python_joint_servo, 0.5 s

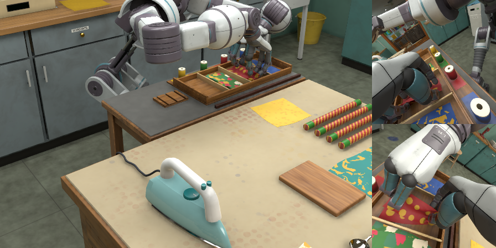R joints -28 115 71 137 89 -59 24, 536 -156 40, -10 -11 -99, 64 75 -15, 16, tips 22 40 153, 30 76 154, 6 76 154. L joints 104 29 -62 120 114 -82 -39, 455 -79 42, -16 -7 -98, 63 76 -16, 16, tips 22 -40 153, 30 -76 154, 6 -76 154. Torso joints 273. Base. Camera 762 -1879 808, -25 82 -51, 96 29 0
right.servo_j([-0.490, 2.000, 1.233, 2.395, 1.554, -1.024, 0.414])
right.gripper.move(0.016)
right.move_thumb(0.022, 0.040, 0.153)
right.move_index(0.030, 0.076, 0.154)
right.move_middle(0.006, 0.076, 0.154)
left.servo_j([1.808, 0.497, -1.080, 2.101, 1.993, -1.425, -0.682])
left.gripper.move(0.016)
left.move_thumb(0.022, -0.040, 0.153)
left.move_index(0.030, -0.076, 0.154)
left.move_middle(0.006, -0.076, 0.154)
torso.move(0.273)
base.move(0.000, 0.000, 0.000)

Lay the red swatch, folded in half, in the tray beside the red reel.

right.servo_j([-0.498, 1.986, 1.242, 2.400, 1.531, -0.954, 0.392])
right.gripper.move(0.017)
right.move_thumb(0.021, 0.040, 0.153)
right.move_index(0.030, 0.077, 0.155)
right.move_middle(0.006, 0.077, 0.154)
left.servo_j([1.860, 0.491, -1.093, 2.113, 1.962, -1.451, -0.622])
left.move_thumb(0.022, -0.039, 0.153)
left.move_index(0.030, -0.077, 0.155)
